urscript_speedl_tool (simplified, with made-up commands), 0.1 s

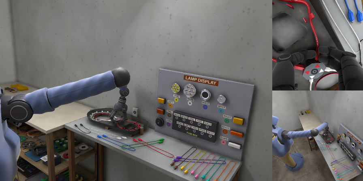R -117 789 1778, -19 98 -6, -93 -20 -30, 5, tips 0 -16 159, 15 11 161, -15 13 161. Base. Camera 832, 1 28 96, 100 -4 0

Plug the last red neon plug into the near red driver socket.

speedl(in_tool([-0.019, 0.003, 0.001, 0.00, 0.00, 0.00]), a=5)
rq_move(255)
set_thumb([0.000, 0.000, 0.000])
set_index([0.000, 0.000, 0.000])
set_middle([0.000, 0.000, 0.000])
set_base([0.000, 0.000, 0.00])
